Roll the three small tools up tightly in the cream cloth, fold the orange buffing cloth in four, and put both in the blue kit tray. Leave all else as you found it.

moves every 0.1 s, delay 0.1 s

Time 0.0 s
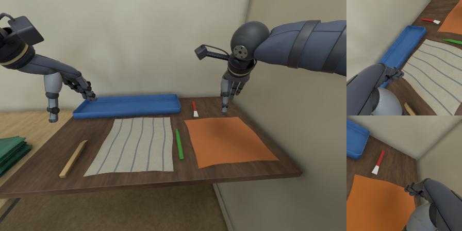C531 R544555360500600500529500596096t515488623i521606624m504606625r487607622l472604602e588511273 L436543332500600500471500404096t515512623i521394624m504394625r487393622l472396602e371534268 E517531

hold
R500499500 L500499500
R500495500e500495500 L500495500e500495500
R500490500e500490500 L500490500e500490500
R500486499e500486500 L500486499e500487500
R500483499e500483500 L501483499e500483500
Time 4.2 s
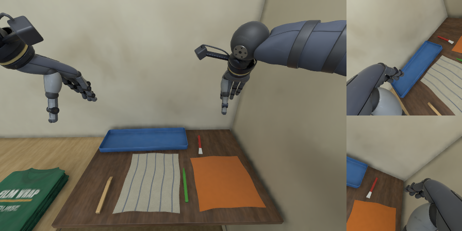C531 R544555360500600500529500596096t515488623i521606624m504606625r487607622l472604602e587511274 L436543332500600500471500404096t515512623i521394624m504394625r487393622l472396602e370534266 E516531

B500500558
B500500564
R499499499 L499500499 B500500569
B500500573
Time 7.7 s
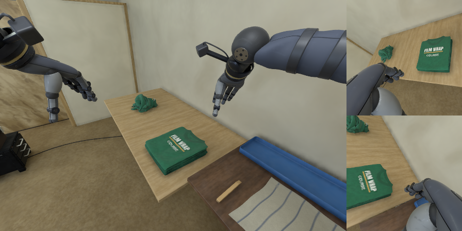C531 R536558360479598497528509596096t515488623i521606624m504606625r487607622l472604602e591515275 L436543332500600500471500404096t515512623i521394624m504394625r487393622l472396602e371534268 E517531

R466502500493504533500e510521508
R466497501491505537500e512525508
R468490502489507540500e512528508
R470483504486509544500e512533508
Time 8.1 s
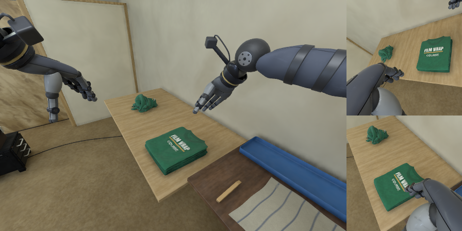C531 R519559359436576489523533592096t515488623i521606624m504606625r487607622l472604602e595524279 L436543332500600500471500404096t515512623i521394624m504394625r487393622l472396602e371534268 E517531

R472474507484510548500e510536509
R476466511483511551500e509539508
R483459514481511555500e505543510
R493455518478511557500e502546508
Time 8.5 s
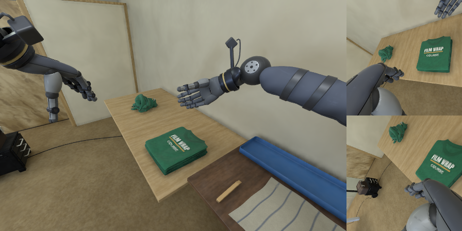C531 R505545363401512491501562578096t515488623i521606624m504606625r487607622l472604602e599539282 L436543332500600500471500404096t515512623i521394624m504394625r487393622l472396602e371534268 E517531

R509457524475512559500e499551507
R528467531471513560500e497554505
R548484539467514560500e496555501
R564507545463515560500e494554498
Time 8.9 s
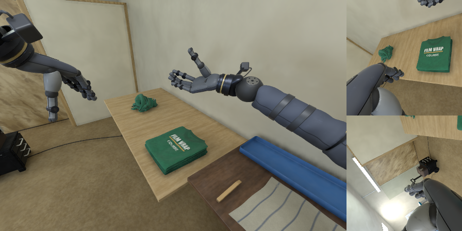C531 R510524374429432521452567556096t515488623i521606624m504606625r487607622l472604602e598560286 L436543332500600500471500404096t515512623i521394624m504394625r487393622l472396602e371533268 E517531

R573534545458515559500
R575562541455514558500
R571588531453513557500
R563608518452511555500e488555482
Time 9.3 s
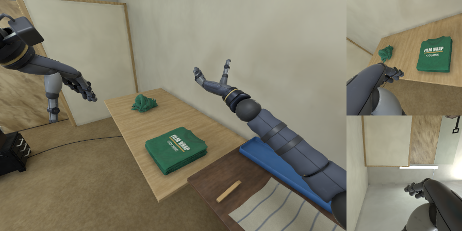C531 R543537396508434575414534539096t515488623i521606624m504606625r487607622l472604602e595584283 L436543332500600500471500404096t515512623i521394624m504394625r487393622l472396602e371534268 E517531

R555615504453512550500e487549480
R550610494455513541500e489537483
R549593487459512529500e492522489
R548576483463510519500e495510495
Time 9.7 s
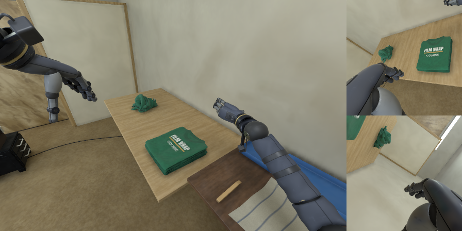C531 R571589400545519587412495547096t515488623i521606624m504606625r487607622l472604602e591603275 L436543332500600500471500404096t515512623i521394624m504394625r487393622l472396602e371534268 E517531

R545561480466508512500e498500501
R540551476468505509500e500495504
R532541472471502509500e501493505
R524534469473499509500e501492505
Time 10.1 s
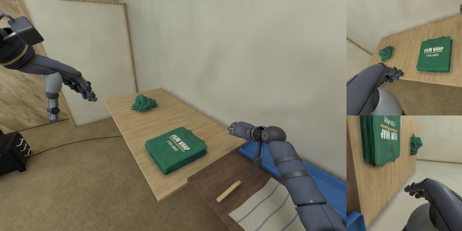C531 R590620389544569557418503558096t515488623i521606624m504606625r487607622l472604602e590605274 L436543332500600500471500404096t515512623i521394624m504394625r487393622l472396602e371534268 E517531

R516528468475497510500e500492505
R510521468478495511500e500492505
R505516470481494511500e500492505
R501511472483494510500e501492505
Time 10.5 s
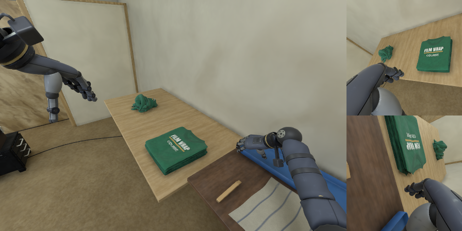C531 R598634374529591528415511551096t515488623i521606624m504606625r487607622l472604602e591602276 L436543332500600500471500404096t515512623i521394624m504394625r487393622l472396602e371534268 E517531

R498507475486493510500e501493505
R497504477488493510500e500493504
R496502480490494509500e500494504
R497501484493495508500e500496503
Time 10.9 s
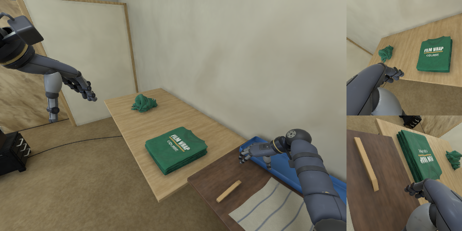C531 R597638362511599509408507540096t515488623i521606624m504606625r487607622l472604602e591600278 L436543332500600500471500404096t515512623i521394624m504394625r487393622l472396602e371534268 E517531

R497500488495495507500
R498499491496496505500
R499499494497498502500
hold
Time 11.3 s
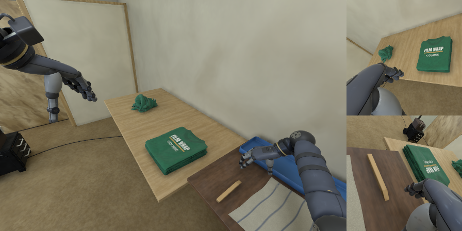C531 R595638356501600502406501533096t515488623i521606624m504606625r487607622l472604602e591598279 L436543332500600500471500404096t515512623i521394624m504394625r487393622l472396602e371534268 E517531

hold
hold
B502500496
B506500487
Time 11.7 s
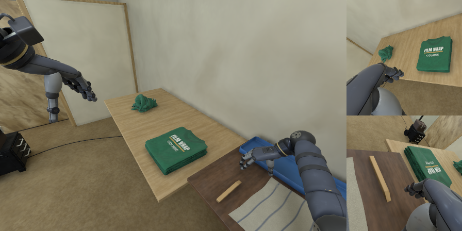C531 R595638355500600500405500532096t515488623i521606624m504606625r487607622l472604602e591598279 L436543332500600500471500404096t515512623i521394624m504394625r487393622l472396602e371534268 E517531

B511500476
R502502501 B517499464
R503502501 L503501503 B522499454
L504500503 B526499446
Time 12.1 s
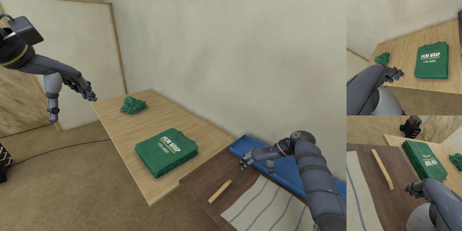C531 R595638355501600500405501532096t515488623i521606624m504606625r487607622l472604602e590598280 L436543332500600500471501404096t515512623i521394624m504394625r487393622l472396602e370534265 E517531

R502501500500500501500 B529498439
B532498431
B534498428
L502500500 B535498426
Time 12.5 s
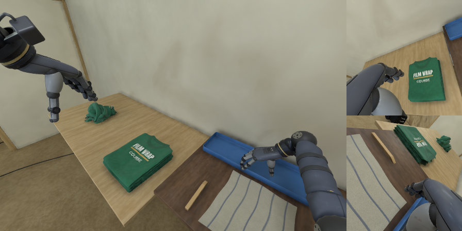C531 R595638355500600500405500532096t515488623i521606624m504606625r487607622l472604602e590598280 L436543332500600500471500404096t515512623i521394624m504394625r487393622l472396602e370533263 E517531

B536497423
B536497424
B535497428
B533498433
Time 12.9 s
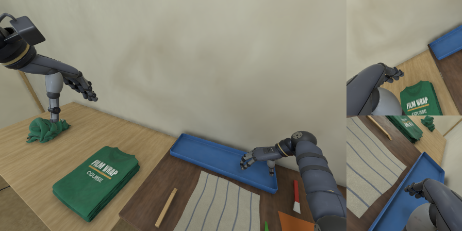C531 R595638355500600500405500532096t515488623i521606624m504606625r487607622l472604602e589598279 L436543332500600500471500404096t515512623i521394624m504394625r487393622l472396602e369533262 E517531

B530498438
B526498444
B522499453
R499499499 B518499464
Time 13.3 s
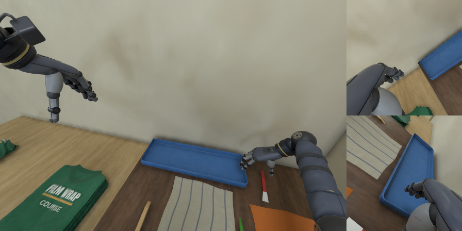C531 R595638355500600500405500532096t515488623i521606624m504606625r487607622l472604602e590598279 L436543332500600500471500404096t515512623i521394624m504394625r487393622l472396602e370533264 E517531

L498499498 B513499473
L497500498 B507499483
R498499500 L497500497
R498498499
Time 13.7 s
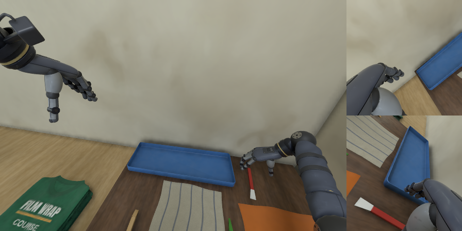C531 R595638355500600500405500532096t515488623i521606624m504606625r487607622l472604602e591598278 L436543332500600500471500404096t515512623i521394624m504394625r487393622l472396602e371533267 E516531

hold
hold
hold
hold
